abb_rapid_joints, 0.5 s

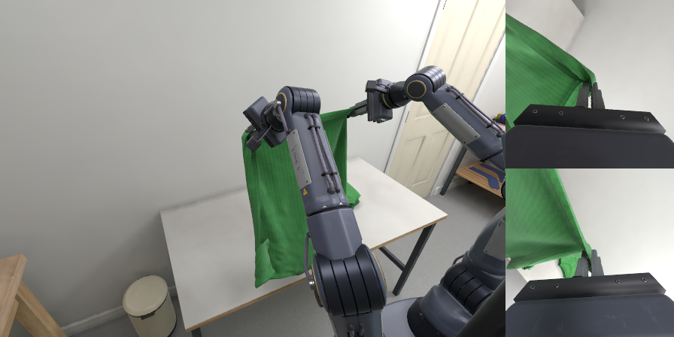R joints -80 22 -61 54 -12 68 -57, 515 -84 712, 81 9 -58, 57 -29 77, 5. L joints -33 4 -9 56 -37 72 130, 514 272 712, 81 8 -58, 48 47 74, 5. Torso joints 589. Base. Camera -78 530 1016, 77 -34 -55, -41 -91 -1
T_ROB_R: MoveAbsJ [-79.9,21.6,-60.8,54.4,-12.0,68.0,-57.1], vmax, fine, tool0;
T_ROB_R: g_MoveTo 5.1;
T_ROB_L: MoveAbsJ [-32.6,4.4,-9.2,56.5,-36.6,72.5,129.8], vmax, fine, tool0;
T_ROB_L: g_MoveTo 4.6;
Set_torso [588.8];
Set_base [0.0,0.0,0.0];

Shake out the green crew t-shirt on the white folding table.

T_ROB_R: MoveAbsJ [-59.5,30.9,-53.2,33.2,-0.2,75.6,-63.7], vmax, fine, tool0;
T_ROB_R: g_MoveTo 6.7;
T_ROB_L: MoveAbsJ [-27.9,16.5,-10.0,36.8,-30.5,76.8,122.8], vmax, fine, tool0;
T_ROB_L: g_MoveTo 0.0;
Set_base [-0.1,0.0,0.0];
